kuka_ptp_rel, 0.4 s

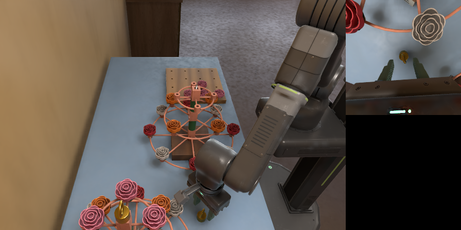R joints -47 52 86 0 42 11, 456 334 60, 0 0 -100, 58 -81 0, 46. Torso joints 467. Base. Camera 571 662 727, -4 -73 -68, -100 4 2

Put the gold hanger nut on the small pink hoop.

PTP_REL {A1 0.00, A2 4.22, A3 -0.42, A4 -0.36, A5 -3.30, A6 0.28}
